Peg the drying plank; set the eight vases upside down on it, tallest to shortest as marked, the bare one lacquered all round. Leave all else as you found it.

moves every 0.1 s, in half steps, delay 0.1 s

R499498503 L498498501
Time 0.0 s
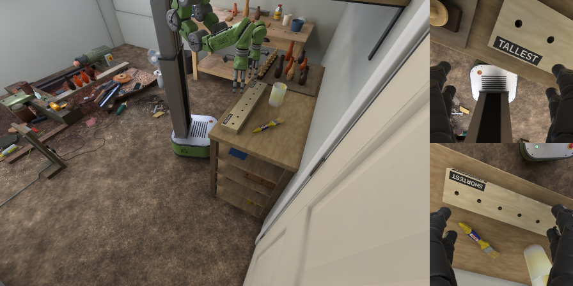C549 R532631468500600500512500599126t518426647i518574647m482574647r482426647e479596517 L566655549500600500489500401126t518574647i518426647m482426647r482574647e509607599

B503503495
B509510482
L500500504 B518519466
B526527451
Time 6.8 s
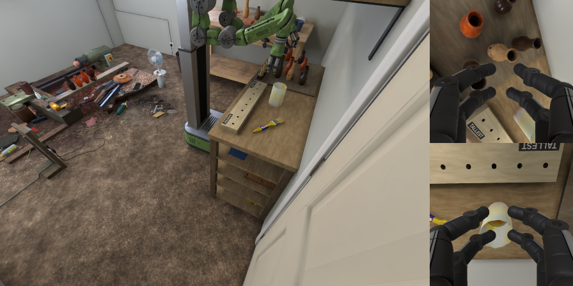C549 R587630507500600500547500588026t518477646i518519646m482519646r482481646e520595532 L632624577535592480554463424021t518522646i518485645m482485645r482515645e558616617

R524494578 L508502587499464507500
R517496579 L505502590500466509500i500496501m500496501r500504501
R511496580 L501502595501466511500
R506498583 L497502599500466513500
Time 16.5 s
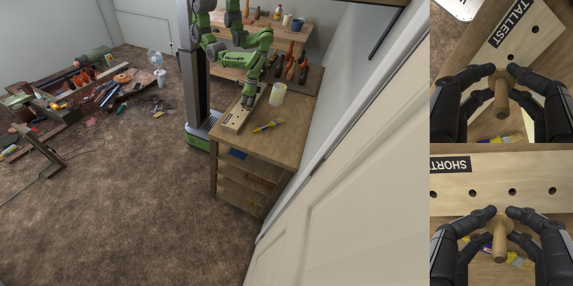C549 R546660455501600500548500588009t520488644i518513645m482514645r482484646e503611519 L570655519500600501599499517013t519514645i518485645m482486645r482514645e546616590

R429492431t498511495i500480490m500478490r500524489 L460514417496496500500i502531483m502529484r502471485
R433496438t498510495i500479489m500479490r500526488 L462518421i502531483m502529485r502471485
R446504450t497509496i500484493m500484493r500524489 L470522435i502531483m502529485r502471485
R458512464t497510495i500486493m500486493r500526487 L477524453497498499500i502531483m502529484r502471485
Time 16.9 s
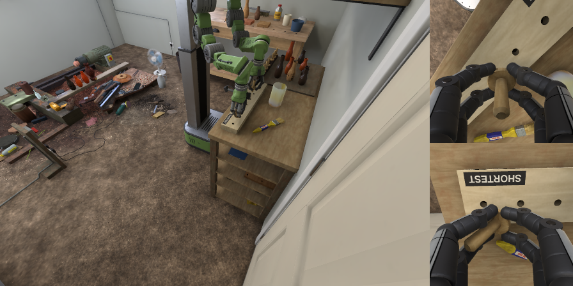C549 R531660440502600499548500588002t521489644i518507642m482507642r482482647e500609512 L561658500500600500598499518013t519514645i518485645m482486645r482514645e544612576

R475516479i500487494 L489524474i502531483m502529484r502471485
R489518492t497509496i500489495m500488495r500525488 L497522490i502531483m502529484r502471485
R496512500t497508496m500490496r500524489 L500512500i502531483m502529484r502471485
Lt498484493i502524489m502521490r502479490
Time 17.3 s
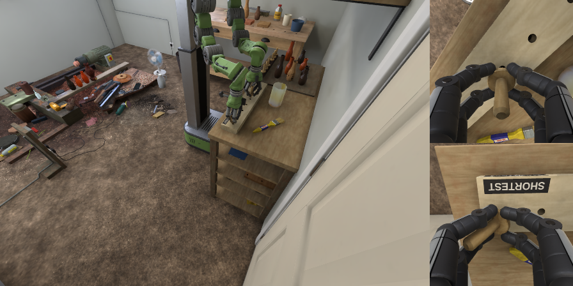C549 R526664435501600499548500588002t521488645i518507642m482507642r482482648e498610508 L559664495501600500598499519013t519514645i518485645m482486645r482514645e543610570

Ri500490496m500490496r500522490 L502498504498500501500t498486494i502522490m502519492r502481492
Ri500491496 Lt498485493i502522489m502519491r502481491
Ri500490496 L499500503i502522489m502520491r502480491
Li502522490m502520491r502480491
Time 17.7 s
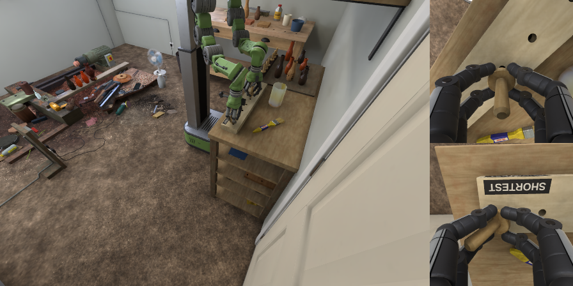C549 R526664435501600499548500588003t521488645i518507643m482507643r482482648e498610508 L559664495500600499598500519014t519514646i518485645m482486645r482515645e543610571

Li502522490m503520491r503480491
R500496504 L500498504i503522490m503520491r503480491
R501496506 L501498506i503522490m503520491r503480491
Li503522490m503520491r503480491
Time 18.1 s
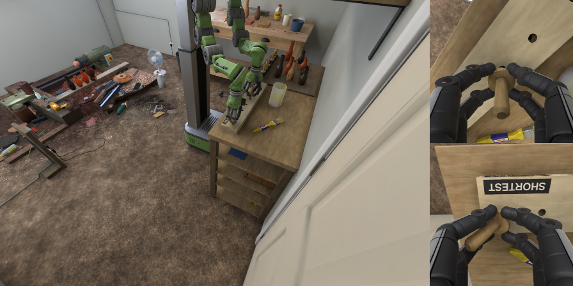C549 R526664435501600499548500588003t521488645i518507643m482507643r482482648e498610508 L559664495500600499598500519014t519514646i518485645m482486645r482515645e543610571

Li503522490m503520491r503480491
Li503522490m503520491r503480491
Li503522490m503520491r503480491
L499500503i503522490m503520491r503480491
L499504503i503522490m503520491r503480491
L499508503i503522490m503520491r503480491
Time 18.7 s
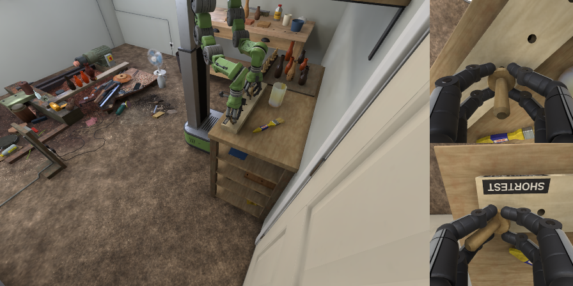C549 R526664436501600499548500588003t521488645i518507643m482507643r482482648e498610508 L559664495500600499598500519014t519514646i518485645m482486645r482515645e543610571

L501510502i503522490m503520491r503480491
L501510502i503522490m503520491r503480491
L499508503i503522490m503520491r503480491
L499508503i503522490m503520491r503480491
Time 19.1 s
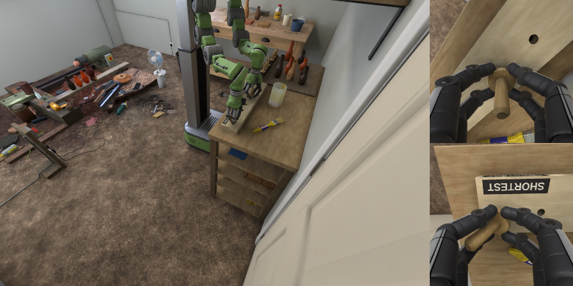C549 R526664436501600499548500588003t521488645i518507643m482507643r482482648e498610508 L559667495500600499598500519014t519514646i518485645m482486645r482515645e543611571

L499508503i503522490m503520491r503480491
L499508503i503522490m503520491r503480491
L499510503i503522490m503520491r503480491
L499510503i503522490m503520491r503480491
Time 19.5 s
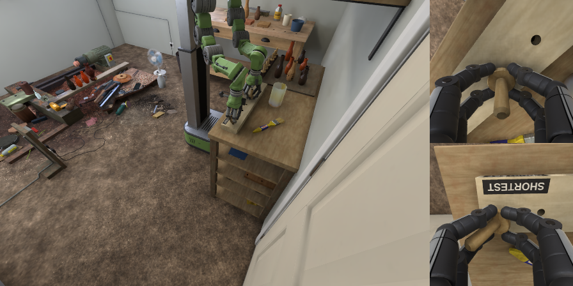C549 R526664436501600499548500588003t521488645i518507643m482507643r482482648e498610508 L559669495500600499598500519014t519514646i518485645m482486645r482515645e543611571

L499508503i503522490m503520491r503480491
Rt498508496m499491496r499521490 L499506503i503522490m503520491r503480491
Li503522490m503520491r503480491
Lt498484492i503524488m503521490r503479490
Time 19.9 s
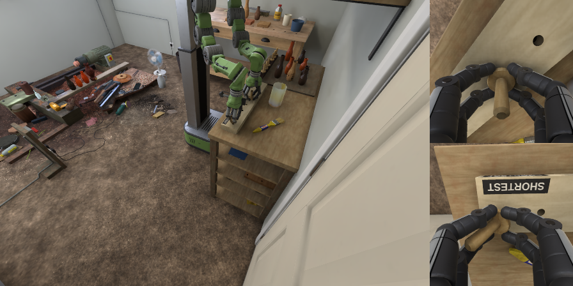C549 R526664436501600499548500588003t521488645i518507643m482507643r482482647e498610508 L559671495500600499598500519014t519514646i518485645m482486645r482515645e543611571

Lt498485493i503522489m503520491r503480491
Ri499489495m499489495r499522490 Li503522490m503520491r503480491
L499500503502500499500t499491497i502513495m502511496r502489496
L499502503t500499500i500501500m500501500r500499500
L500504504t500501500i500499500m500499500r500501500
